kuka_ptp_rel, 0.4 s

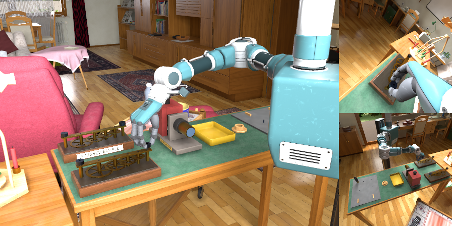R joints 98 48 -104 108 98 -44 -9, 508 -41 100, -1 2 -100, 41 91 1, 18, tips 16 27 124, 24 60 125, 6 60 125, -10 42 56, -22 42 51. Torso joints 598. Base. Camera 7 810 553, 41 -85 -34, -90 -44 -1

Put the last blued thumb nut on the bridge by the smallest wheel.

PTP_REL {A1 -0.41, A2 -0.12, A3 0.05, A4 -0.09, A5 -0.36, A6 0.16, A7 0.10}
GRIP(2.7)
